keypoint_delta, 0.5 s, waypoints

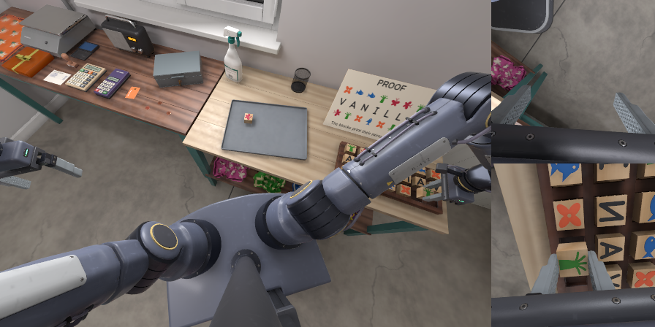R 664 640 168, 0 100 0, 36 0 93, 36. L -478 414 146, 0 100 0, -97 0 -25, 110. Base. Head -14 66. Camera 709, 0 91 41, 100 0 0

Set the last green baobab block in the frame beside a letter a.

R499525499504501507499501494 L500500500 B500500500
